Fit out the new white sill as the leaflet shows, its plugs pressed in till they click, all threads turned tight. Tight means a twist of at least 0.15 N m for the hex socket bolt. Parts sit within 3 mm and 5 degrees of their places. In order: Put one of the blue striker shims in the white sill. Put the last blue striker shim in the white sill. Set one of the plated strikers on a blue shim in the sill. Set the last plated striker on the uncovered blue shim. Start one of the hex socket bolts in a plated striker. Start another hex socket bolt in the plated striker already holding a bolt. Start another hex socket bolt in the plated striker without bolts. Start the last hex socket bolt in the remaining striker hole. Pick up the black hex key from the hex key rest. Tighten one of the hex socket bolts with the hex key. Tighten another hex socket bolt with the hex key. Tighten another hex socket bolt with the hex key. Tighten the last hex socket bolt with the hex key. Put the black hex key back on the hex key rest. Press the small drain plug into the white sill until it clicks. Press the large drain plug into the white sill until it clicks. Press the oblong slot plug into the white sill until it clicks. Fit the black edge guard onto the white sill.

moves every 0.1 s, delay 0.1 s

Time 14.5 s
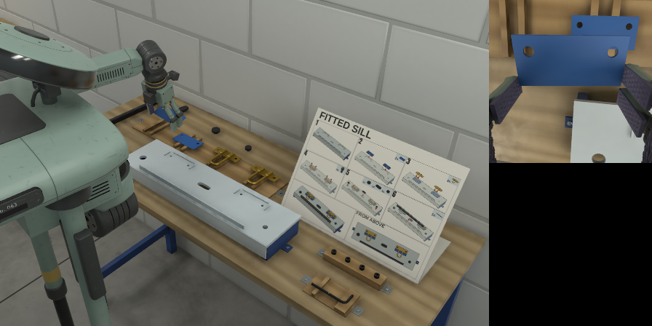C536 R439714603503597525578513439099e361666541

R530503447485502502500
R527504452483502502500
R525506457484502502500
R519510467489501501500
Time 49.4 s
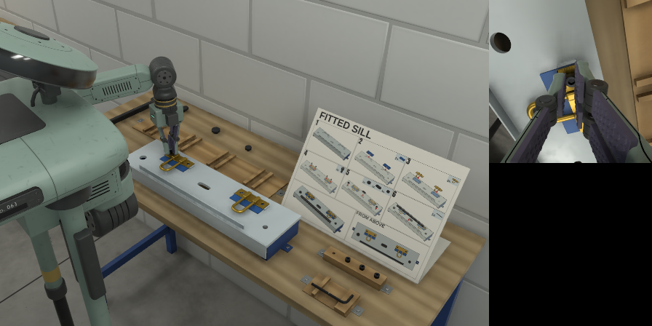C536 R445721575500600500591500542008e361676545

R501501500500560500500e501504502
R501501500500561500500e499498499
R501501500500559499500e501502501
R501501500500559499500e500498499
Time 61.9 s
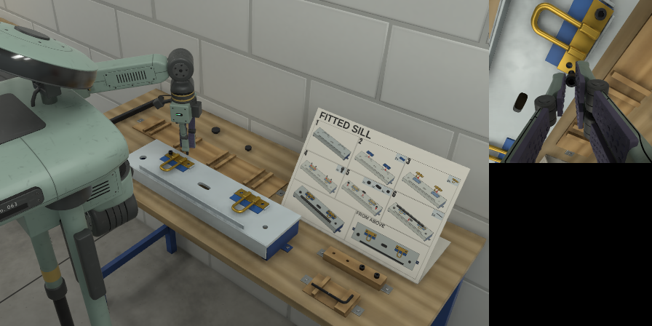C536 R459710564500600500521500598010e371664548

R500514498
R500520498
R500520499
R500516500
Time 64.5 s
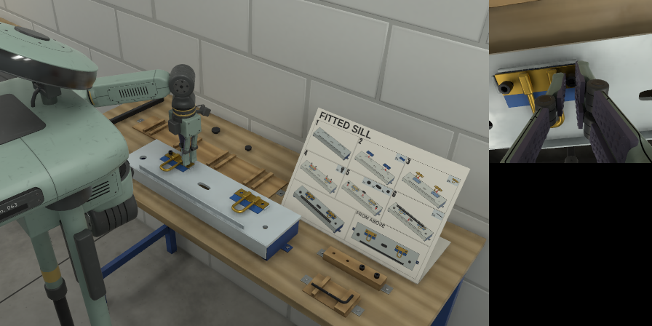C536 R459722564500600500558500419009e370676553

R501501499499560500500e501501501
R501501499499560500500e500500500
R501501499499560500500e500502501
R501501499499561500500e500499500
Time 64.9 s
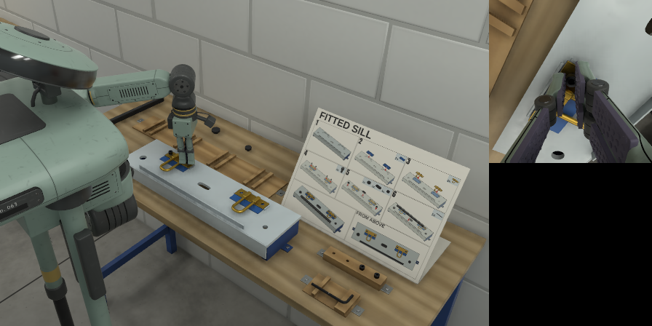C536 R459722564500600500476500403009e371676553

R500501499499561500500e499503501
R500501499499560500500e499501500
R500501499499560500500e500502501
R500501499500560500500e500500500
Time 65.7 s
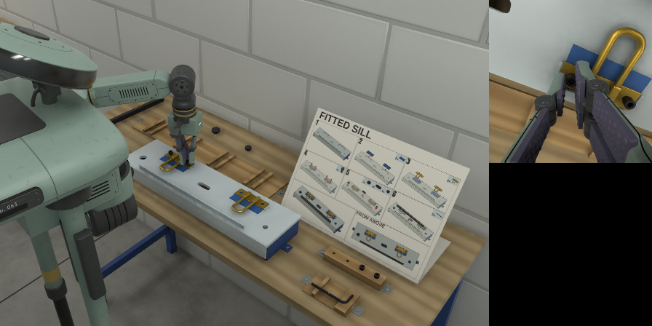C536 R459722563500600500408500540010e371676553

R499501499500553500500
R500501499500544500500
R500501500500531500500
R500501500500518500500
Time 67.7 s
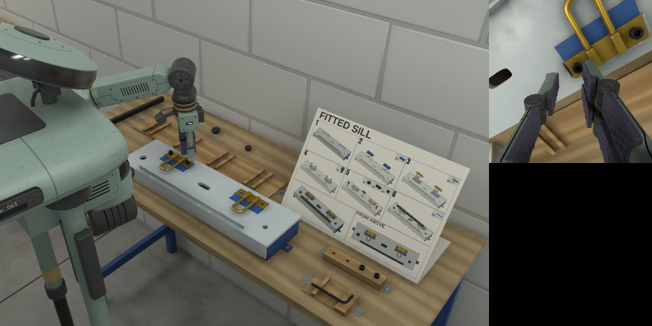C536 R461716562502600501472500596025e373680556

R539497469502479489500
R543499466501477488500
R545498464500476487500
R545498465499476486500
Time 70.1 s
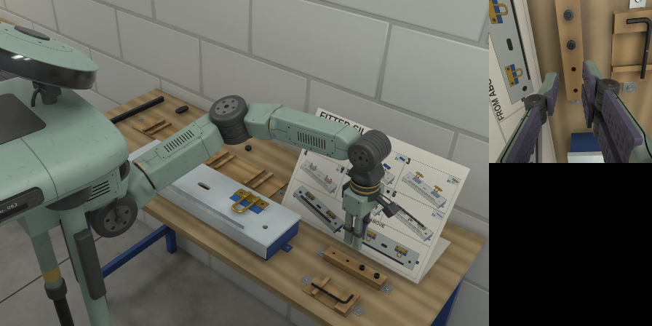C536 R567716473502600502429503429025e492668526

R508533495499495501500
R503531499
R501524500
R500513501
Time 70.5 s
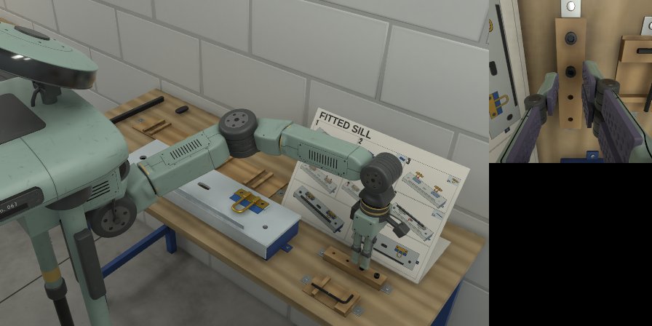C536 R571728470499600500435500424025e497675521

hold
hold
hold
R500505500
R500509500500500500475
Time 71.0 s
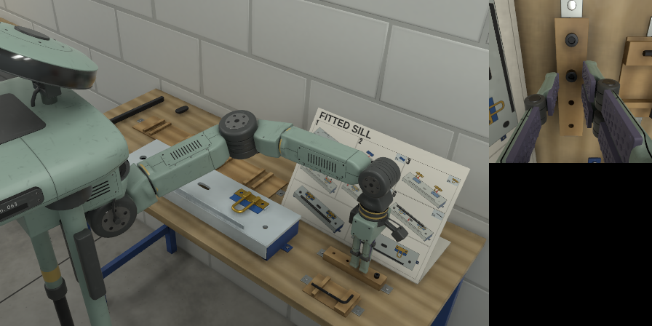C536 R571731470500600500434500425025e497676522

R500508500
hold
hold
hold
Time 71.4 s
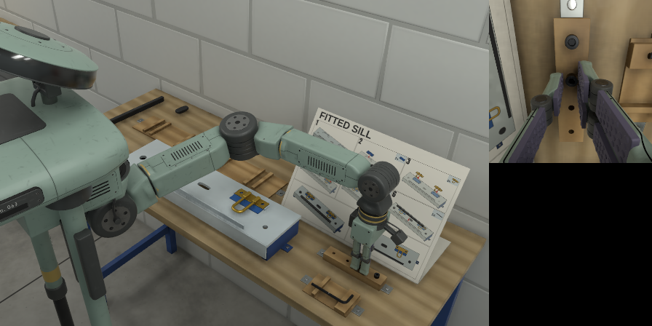C536 R571734470500600500434500424011e497678523

hold
hold
hold
hold
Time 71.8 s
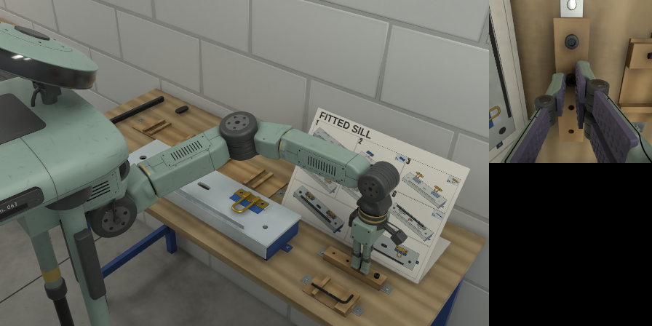C536 R571734470500600500434500424010e497678523

hold
R500488500
R500476500
R497469503500496498500
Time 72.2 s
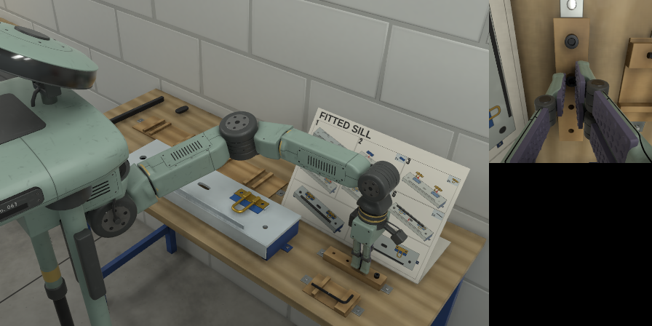C536 R571732470500600500434500425010e497677523

R492471507500489496500
R484478514500480492500
R477487519500473489500
R473492523498467487500e463491542
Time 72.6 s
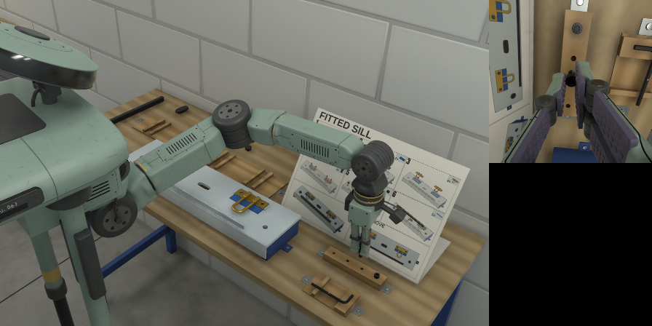C536 R568721473506600501446504416010e492670527

R471492525496464485500e462500542
R470493526494462484500e458501541
R469492526492462484500
R468492526489462485500e454500533
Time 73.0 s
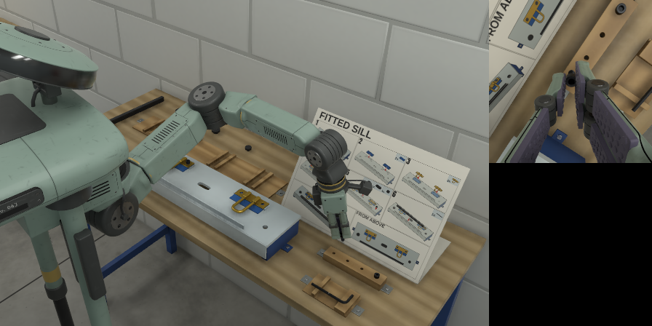C536 R556717483527596504495506400010e476667545

R468493526487463487500e459514531
R467493527485462490500e459516528
R467493528484463492500e458511523
R466493528483462495500e457506519
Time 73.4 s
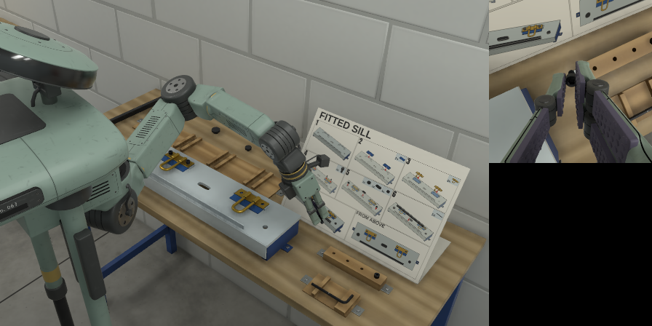C536 R542714494543590507546484413010e457670558

R465495528481462498500
R466496527481462502500
R465496528481462505500
R466496527483463509500
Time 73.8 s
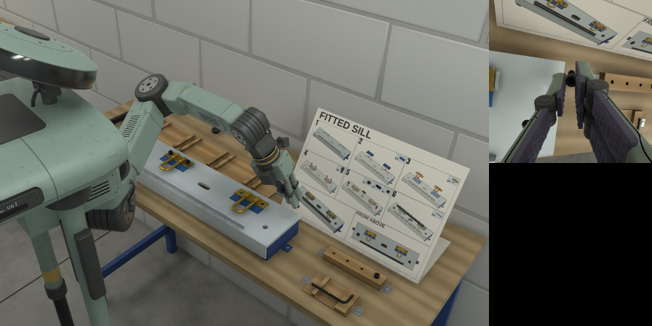C536 R528711506544590507582464456010e439673565

R467496526484463512500
R467496526485462514500
R467496526487461515500
R467496526489461515500e475478493
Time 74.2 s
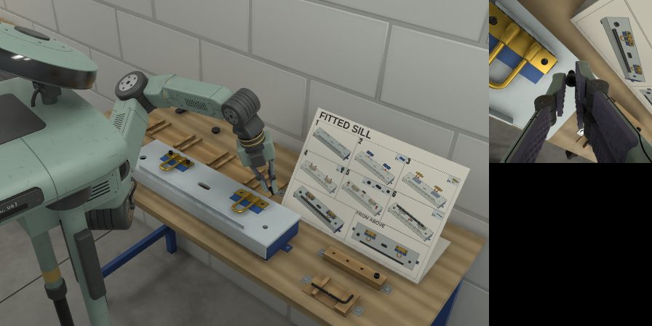C536 R514710517527596505595472512010e426671567

R468496525492463515500e477477492
R473497521494469513500
R479499516496475511500
R488504509499485507500
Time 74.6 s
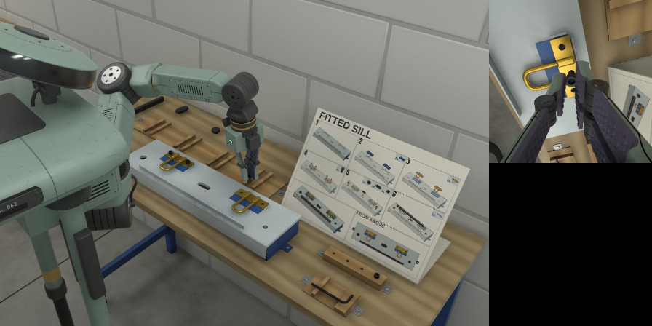C536 R501708527506600501579495561010e416664564

R494507504500493503500
R498506501
R500503501
hold
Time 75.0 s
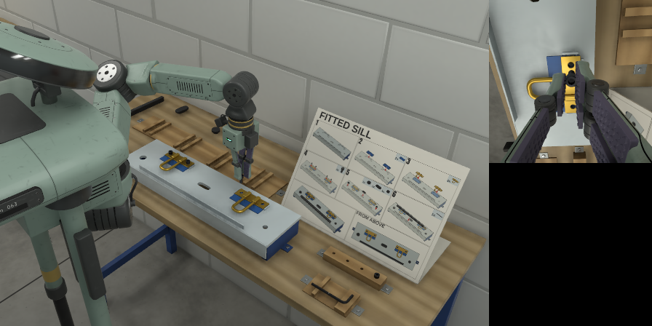C536 R498710530500600500569500572010e414662563

hold
R500507499
R500514498
R500519498
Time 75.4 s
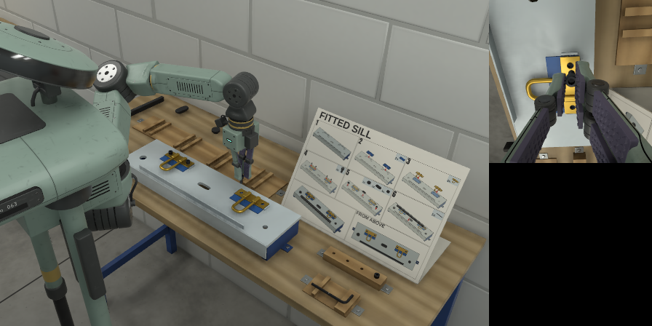C536 R498711530500600500570500572010e414663564

R501519499
R500516500
R500511500
R500506500
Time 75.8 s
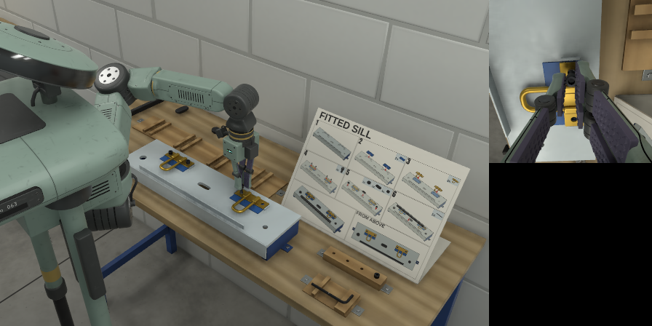C536 R498719529500600500570500572010e415665565

hold
hold
hold
R500502500
R500503500500503500500
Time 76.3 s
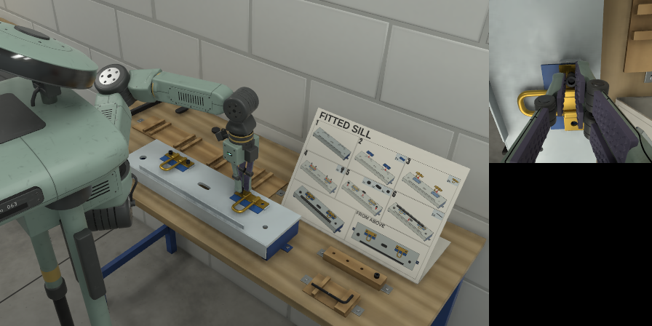C536 R498720529500600500570500572010e415666565

R500503500500516500500e503511504
R500501500500531500500
R500500500500545500500
R500500500500555500500e507526508
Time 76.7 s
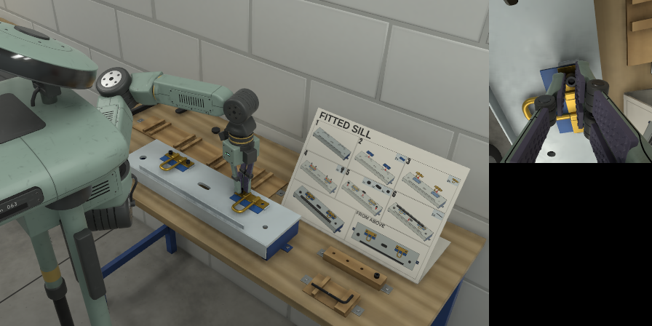C536 R498721529500600500583500555010e416670566

R501500500500559500500e504513504
R501500500500560500500
R501500500500561499500e498499500
R501500500499561500500e500502501
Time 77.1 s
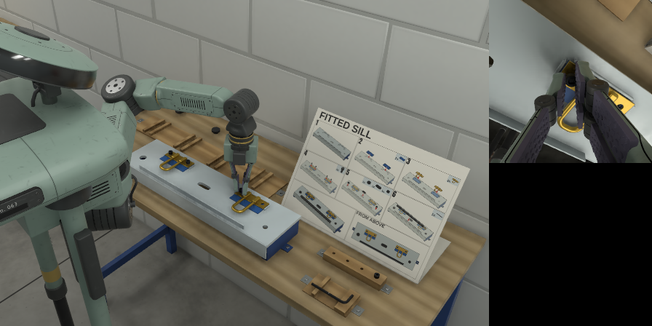C536 R498722530500600500598500478010e418676568

R501500500500560500500e500496499
R501500500500561499500e500504501
R501500500499560499500e500499499
R501500499499559500500e502501500
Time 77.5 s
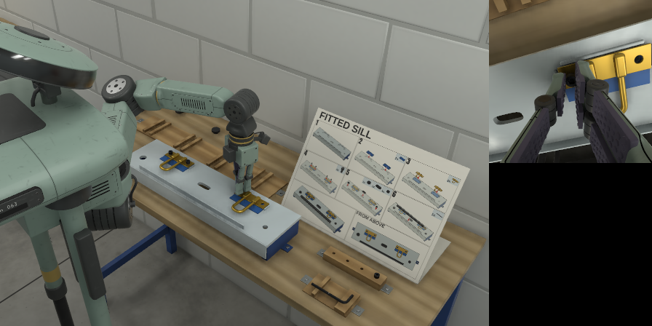C536 R498722530500600500545501411010e418676568

R501500499499561500500e499496499
R501500499499559499500e501502500
R501500499499559499500e500501500
R501500499499561500500e501503501
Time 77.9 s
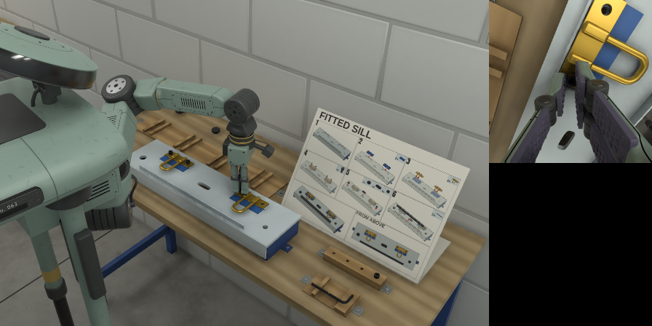C536 R498722530500600500463500407010e418676568

R501500498499560500500e501497499
R501500498499559500500e500502501
R500500498499559500500e500499500
R500500498499561500500e501503501
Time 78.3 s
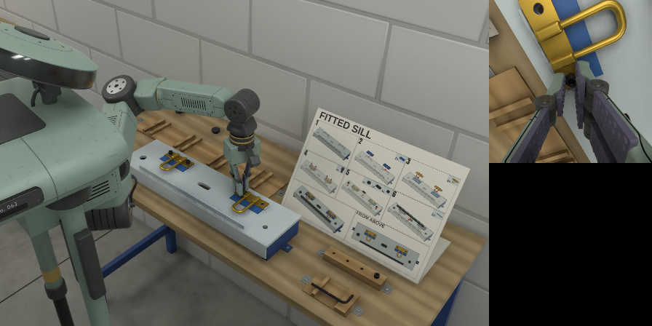C536 R498722530500600500405500467010e418676568

R500500499499561500500e499497499
R500500499499560500500e500501500
R500500499500559500500e499499500
R500500499500560500500e501503501
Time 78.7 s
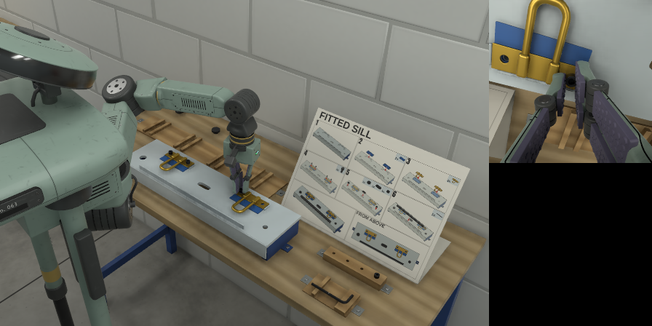C536 R498722530500600500414500551010e418676568

R500500499500561500500e499499500
R500500499500560500500e500502501
R500500499499552500500
R500500500499544500500
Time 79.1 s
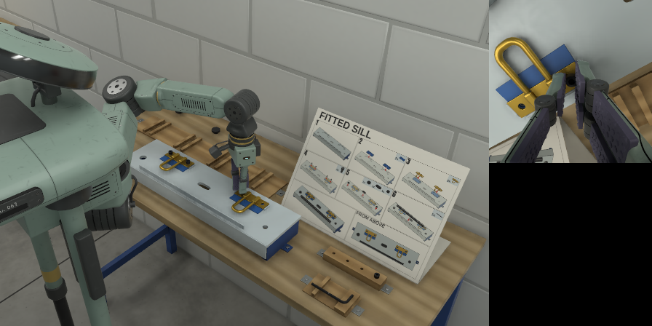C536 R498722529500600500482500598010e418676568

R500500500500531500500
R500500500500518499500
R500500500500508499500
R500500500500503500500
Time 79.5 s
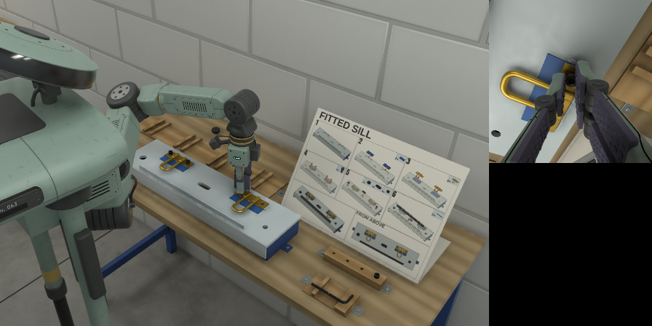C536 R498722529500600500527500596010e420682569

hold
hold
R500500500500500500512
R500499500
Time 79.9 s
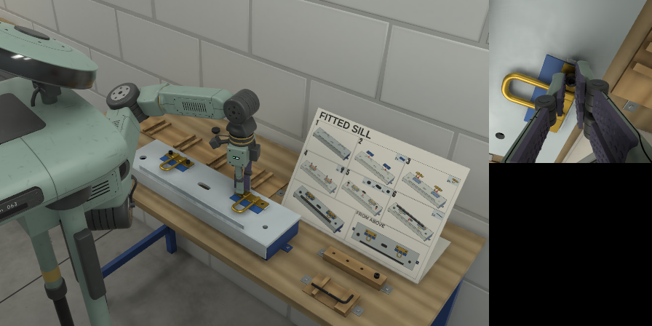C536 R498722529500600500532500595010e420682569

hold
hold
hold
R501490499500499500500
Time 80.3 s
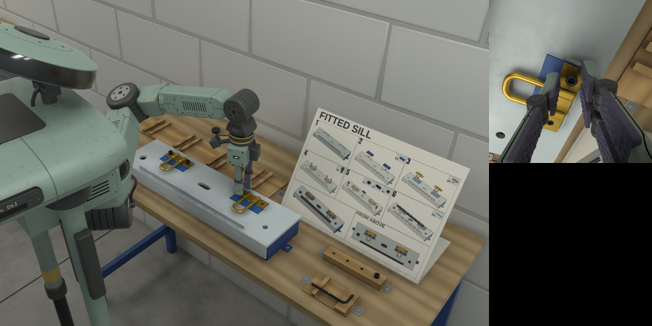C536 R498721529500600500532500595022e420682569

R503481497500497499500
R510480493500491495500e504484496
R517487487500484492503
R527493480500475488500
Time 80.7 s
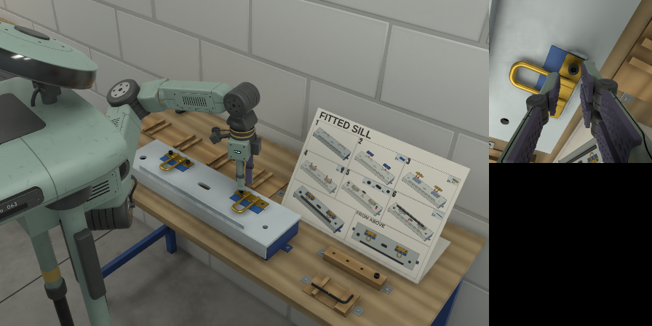C536 R500716528503600500526499597022e421678569

R534496474498468484500
R537497471496466481500
R538497471494466481500
R538498470491466482500
